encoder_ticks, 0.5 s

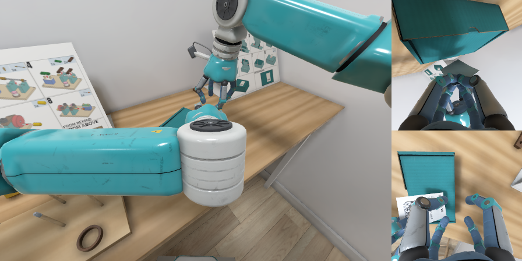R joints 53 10 -40 71 40 -94 126, 524 -48 953, 13 9 -99, 23 -97 -6, 47, tips 0 -31 123, 30 0 123, 0 30 123, -30 0 123. L joints 40 8 -78 98 -23 -92 21, 436 -17 951, 89 -1 -46, -18 91 -37, 1, tips 0 6 123, 6 0 123, 0 -8 122, -7 0 122. Torso joints 570. Base. Head 1 43. Camera 159 1 1169, 73 1 -69, 1 -100 0
2655,2159,1596,2856,2506,978,3483,47,0,-31,123,30,0,123,0,30,123,-30,0,123,2506,2142,1165,3166,1785,998,2291,1,0,6,123,6,0,123,0,-8,122,-7,0,122,570,0,0,2048,2057,2540

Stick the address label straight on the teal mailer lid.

2656,2145,1584,2821,2496,988,3476,47,0,-31,123,30,0,123,0,30,123,-30,0,123,2502,2136,1163,3137,1781,1021,2303,0,0,-3,118,-7,0,115,-3,-1,118,3,3,116,570,0,0,2048,2056,2540
